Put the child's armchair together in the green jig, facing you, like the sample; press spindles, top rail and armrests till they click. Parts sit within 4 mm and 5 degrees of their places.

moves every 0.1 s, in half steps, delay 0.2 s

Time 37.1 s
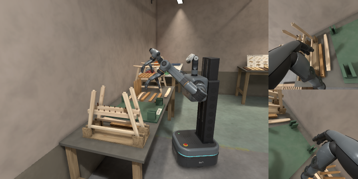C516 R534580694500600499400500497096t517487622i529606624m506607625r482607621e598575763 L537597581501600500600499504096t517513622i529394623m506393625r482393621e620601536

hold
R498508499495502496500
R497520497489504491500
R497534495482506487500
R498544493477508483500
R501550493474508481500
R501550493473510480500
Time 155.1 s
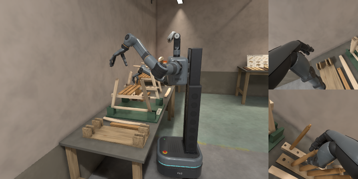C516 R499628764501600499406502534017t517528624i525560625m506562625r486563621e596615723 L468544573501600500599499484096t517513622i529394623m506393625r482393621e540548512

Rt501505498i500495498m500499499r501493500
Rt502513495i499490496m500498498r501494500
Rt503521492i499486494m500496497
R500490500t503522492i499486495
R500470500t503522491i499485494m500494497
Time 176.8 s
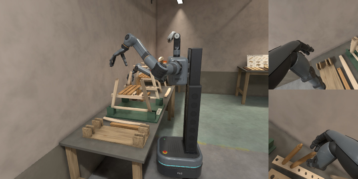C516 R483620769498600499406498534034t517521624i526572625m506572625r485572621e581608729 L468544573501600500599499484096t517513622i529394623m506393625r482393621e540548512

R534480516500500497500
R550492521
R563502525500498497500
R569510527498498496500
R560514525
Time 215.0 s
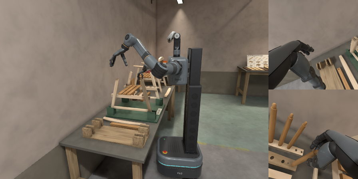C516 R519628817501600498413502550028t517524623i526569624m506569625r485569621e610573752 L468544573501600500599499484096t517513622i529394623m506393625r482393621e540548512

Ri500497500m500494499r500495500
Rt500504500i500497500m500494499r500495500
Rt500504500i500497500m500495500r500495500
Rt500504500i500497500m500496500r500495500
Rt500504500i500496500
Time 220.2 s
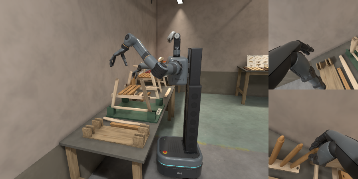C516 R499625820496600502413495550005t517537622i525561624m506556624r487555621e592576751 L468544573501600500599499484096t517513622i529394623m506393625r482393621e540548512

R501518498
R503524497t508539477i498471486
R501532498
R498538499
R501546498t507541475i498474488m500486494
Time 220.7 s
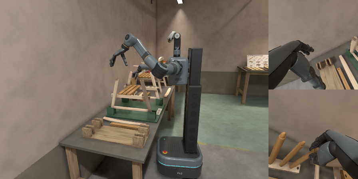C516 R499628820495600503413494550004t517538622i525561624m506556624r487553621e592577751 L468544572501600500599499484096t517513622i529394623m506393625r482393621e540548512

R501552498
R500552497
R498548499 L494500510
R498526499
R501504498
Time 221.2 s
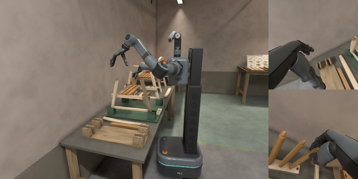C516 R499628820493600505414492550004t516539622i525562624m506557624r487553621e591578750 L468544571500600501599500484096t517513622i529394623m506393625r482393621e540548512

R498500499
R501502498 L497500503
hold
hold
hold
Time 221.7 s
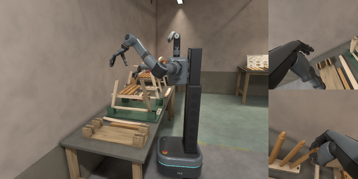C516 R498628820495600503413495550004t516539622i525562625m506557625r487553621e592577751 L467544573501600500599499484096t517513622i529394623m506393625r482393621e540548512

Rt506533482i498477490m500488493
Rt502514495i499491497m500495498
Rt500499500i500501500m500501500
Rt500499500i500501500r500502500
R498502499t500499499i500502500m500502500r500503500
Rt500499500i500502500m500503500r500504500
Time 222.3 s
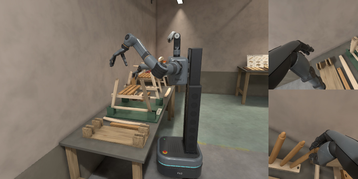C516 R499628820495600502413495550006t516538622i525563625m506557625r487553621e592577751 L468544573501600500599499484096t517513622i529394623m506393625r482393621e540548512

Rt500495500i500505500m500506500r499506500
Rt500487501i501510500m500514499r499513500
Rt501479501i501514500m500520499r498517500
Rt501484501m500514500r499513500
Ri500505500m500506500r499511500
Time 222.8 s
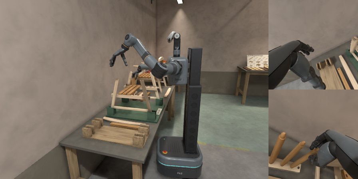C516 R499628819496600502413495550019t516532622i526569625m506565625r486561621e592577751 L468544573501600500599499484096t517513622i529394623m506393625r482393621e540548512

Rt500498500i500499500
Rm500499500
Ri500498500r500501500
R500496500
R500478500
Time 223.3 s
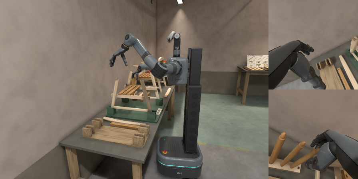C516 R499628819496600502413495550045t517516623i526578625m506578624r485577621e591577751 L468544573501600500599499484096t517513622i529394623m506393625r482393621e540548512

R500458500
R503446500
R505442497e515470510
R512452486
R521464476500498500500
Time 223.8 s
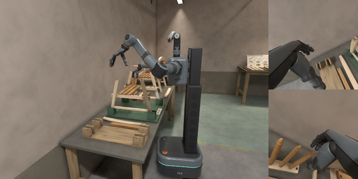C516 R499620820496600502413495550044t517516623i526577625m506577625r485577621e593574752 L468544573501600500599499484096t517513622i529394623m506393625r482393621e540548512

R532484459498494499500
R544498445498492499500
R549518436498492496500
R550536432498492496500
R543556434498492496500
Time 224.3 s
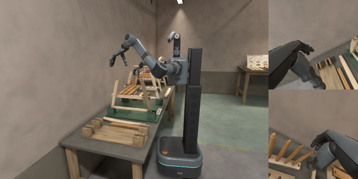C516 R506613811496600502412496547044t517516623i526577625m506577625r485577621e606568753 L467544573501600500599499484096t517513622i529394623m506393625r482393621e540548513

R537574437497492497500
R529586444497492497500
R521592450497494497500
R513594453497494497500
R511596457500494497500e506534487
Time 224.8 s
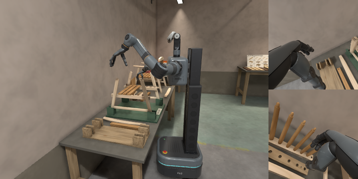C516 R517629794499600500409499541044t517516623i526577625m506577625r485577621e622573749 L468544573501600500599499484096t517513622i529394623m506393625r482393621e540548513

R508594460500496497500
R508590460498496499500
R508578465
R506562474500498500500
R504536485
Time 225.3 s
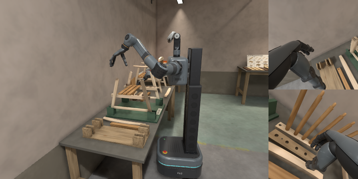C516 R520654782501600499407501536044t517516623i526577625m506577625r485577621e624584745 L468544573501600500599499484096t517513622i529394623m506393625r482393621e540548512

hold
hold
hold
R500516500498498499500
R500534500
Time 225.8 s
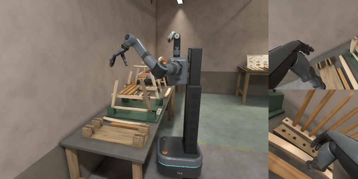C516 R521662778501600499406501535044t517516623i526577625m506577625r485577621e624589743 L468544573501600500599499484096t517513622i529394623m506393625r482393621e540548512

R499544502
R500546500500498500500
R500542500
R501536498
R501522498
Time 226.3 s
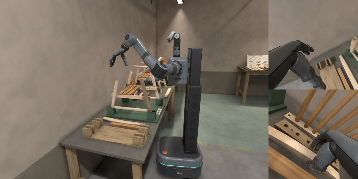C516 R521672778502600498406502534044t517516623i526577625m506577625r485577621e622592742 L468544573501600500599499484096t517513622i529394623m506393625r482393621e540548512

R500508500
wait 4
Rt500505500i500495500m500495500r500495500
hold
Ri499495500m500495500r500495500
Rt500504500i499494500m500495500r500495500
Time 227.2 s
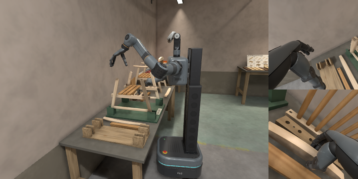C516 R520676778502600499406502534043t517517623i526576625m506577625r485577621e620595740 L468544573501600500599499484096t517513622i529394623m506393625r482393621e540548512

Ri499495500m500495500r500495500
Rt500503500i499494500m500495500r500495500
Rt500503500i499494500m500495500r500495500
Rt500504500i499494500m500495500r500495500
Ri500499499m500495500r500495500
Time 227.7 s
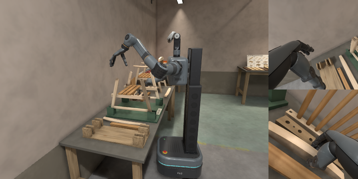C516 R521676778502600499406502534028t517523623i525567625m506568625r486568621e620595740 L468544573501600500599499484096t517513622i529394623m506393625r482393621e540548512

Rt500499500i500500499m500498500r500495500
Rt501511498i499492498m500498499r500498500
Rt502524493i499485496m500495497r500497499
Rt503533488i498480493m500492496r500495498
hold
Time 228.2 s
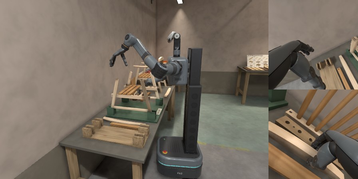C516 R520676778502600499406502534023t517524624i525564624m506564625r486563621e620595740 L468544573501600500599499484096t517513622i529394623m506393625r482393621e540548512

R500488500t504532488i498480493m500491497
R500468500
R496444502
R492424504
R486412507500498500500
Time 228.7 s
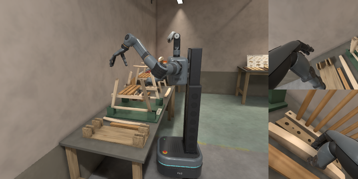C516 R521672778502600498406502534020t517526623i525563625m506563624r486563621e621593741 L467544573501600500599499484096t517513622i529394623m506393625r482393621e540548512

R482404509500496500500
R481402510500496500500
R480400512500496500500
R478400510500496500500
R477402512498496499500
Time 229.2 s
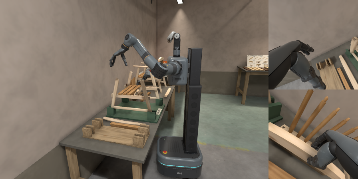C516 R517648781502600499405502532020t517526623i525563625m506563624r486563621e623582746 L467544573501600500599499484096t517513622i529394623m506393625r482393621e540548512

R474404512498496499500
R469404515500496500500
R463408516e466458516
R453412518500498500500
R445424519500496500500
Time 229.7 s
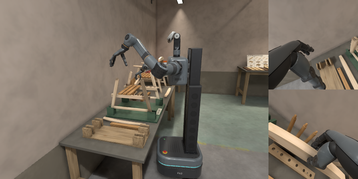C516 R509622785502600498404502528020t517526623i525563625m506563624r486563621e618570751 L467544573501600500599499484096t517513622i529394623m506393625r482393621e540548512

R442440519
R442460519
R445478516502498501500
R458490509
R480496502
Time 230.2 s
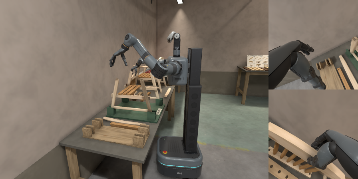C516 R494607790502600498404503526020t517526623i525563625m506563624r486563621e603564754 L467544573501600500599499484096t517513622i529394623m506393625r482393621e540548512

hold
hold
hold
hold
R499506502497498503500
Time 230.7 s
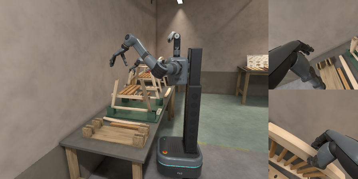C516 R490606791502600499403502525020t517526623i525563625m506563624r486563621e596565754 L468544573501600500599499484096t517513622i529394623m506393625r482393621e540548512

R497516500495496503500
R500524500
R500526500
R500516500
R501504498
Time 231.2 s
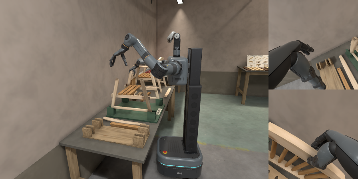C516 R490610791500600496403501524020t517526623i525563625m506563624r486563621e596567754 L467544573501600500599499484096t517513622i529394623m506393625r482393621e540548512

hold
hold
hold
R500498500
R500502500t506543479i498473487m500489495r500494498
R500506500t507545477i498471486m500488495
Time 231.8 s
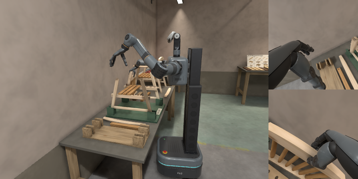C516 R490612791500600496403501524020t517526623i525563625m506563624r486563621e596568753 L467544573501600500599499484096t517513622i529394623m506393625r482393621e540548512

R500510500t507547475i497469485m500485494
R500512500
R503518500
R502524501
R500530500
